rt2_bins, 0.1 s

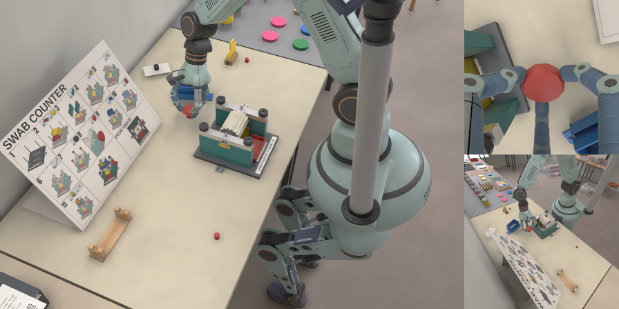R 414 41 81, -1 31 -95, 66 -71 -24, 42, tips 0 -27 145, 25 16 146, -25 15 145. Base. Camera -44 876 1013, 23 -60 -77, -92 -39 2

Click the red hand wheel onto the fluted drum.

0 123 112 130 155 130 123 206 128 128 128 128 128 128 128 128 128 128 128 128
